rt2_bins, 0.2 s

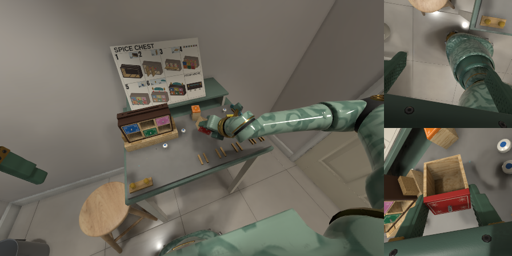R 490 -185 939, 70 21 -68, -25 -82 -51, 55. L 307 274 1126, 0 0 -100, 0 -100 0, 110. Base. Head -16 48. Camera 152 -22 1346, 64 -18 -74, -27 -96 0

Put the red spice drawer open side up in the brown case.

0 127 173 120 89 104 147 151 128 128 128 128 128 128 0 128 128 128 128 128
